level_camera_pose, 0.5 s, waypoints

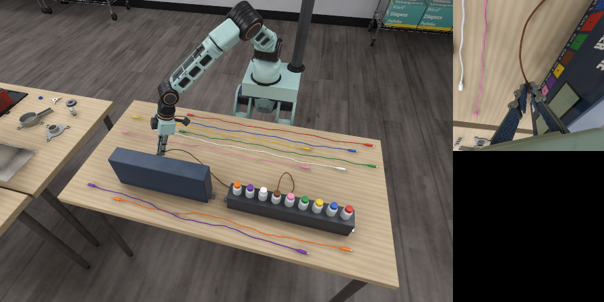R -300 839 741, -28 95 -11, 37 0 -93, 11. Base. Camera 936, -2 75 66, 100 3 0
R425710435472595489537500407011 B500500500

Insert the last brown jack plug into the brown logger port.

R444712431484596476582500443000
